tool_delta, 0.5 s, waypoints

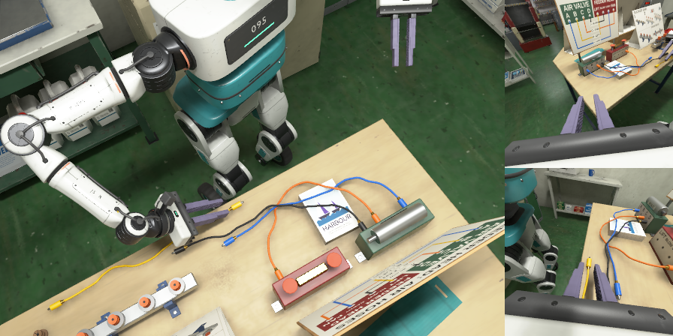R -159 1088 388, 68 62 39, 50 0 -87, 24. L 331 937 729, -1 55 -83, -100 0 1, 24. Base. Camera 1136, -6 91 42, 100 7 0

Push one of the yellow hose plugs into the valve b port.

R497500546498499500500
